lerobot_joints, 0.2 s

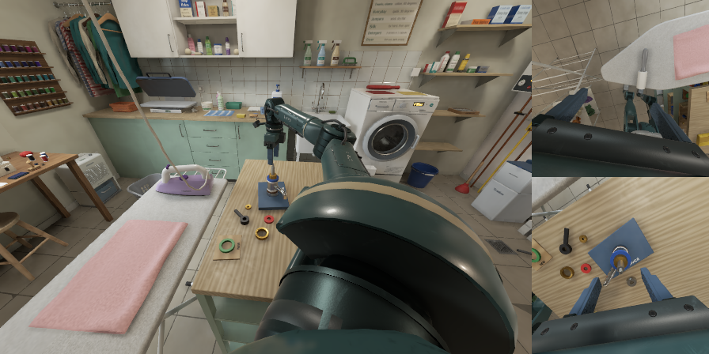R joints 85 75 -74 48 -98 97 -39, 408 -675 217, 0 0 -100, 20 -98 0, 70. L joints -24 136 37 89 131 -94 25, 436 322 427, 0 0 -100, 0 -100 0, 110. Torso joints 478. Base. Head -58 33. Camera 76 -76 566, 44 -71 -55, -85 -53 0
{"right_j1.pos": 84.8, "right_j2.pos": 74.5, "right_j3.pos": -74.0, "right_j4.pos": 48.4, "right_j5.pos": -98.3, "right_j6.pos": 97.2, "right_j7.pos": -38.6, "right_grip.pos": 63, "left_j1.pos": -23.9, "left_j2.pos": 136.5, "left_j3.pos": 37.3, "left_j4.pos": 88.5, "left_j5.pos": 131.5, "left_j6.pos": -94.3, "left_j7.pos": 25.0, "left_grip.pos": 100, "t1.pos": 478.1, "forward.pos": 0.0, "left.pos": 0.0, "turn_left.pos": 0.0, "pan.pos": -58.3, "tilt.pos": 33.2}

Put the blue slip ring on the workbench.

{"right_j1.pos": 83.8, "right_j2.pos": 74.6, "right_j3.pos": -74.1, "right_j4.pos": 48.4, "right_j5.pos": -97.8, "right_j6.pos": 96.3, "right_j7.pos": -38.7, "right_grip.pos": 63, "left_j1.pos": -23.9, "left_j2.pos": 136.5, "left_j3.pos": 37.3, "left_j4.pos": 88.5, "left_j5.pos": 131.5, "left_j6.pos": -94.3, "left_j7.pos": 25.0, "left_grip.pos": 100, "t1.pos": 478.0, "forward.pos": 0.0, "left.pos": 0.0, "turn_left.pos": 0.0, "pan.pos": -58.2, "tilt.pos": 33.2}
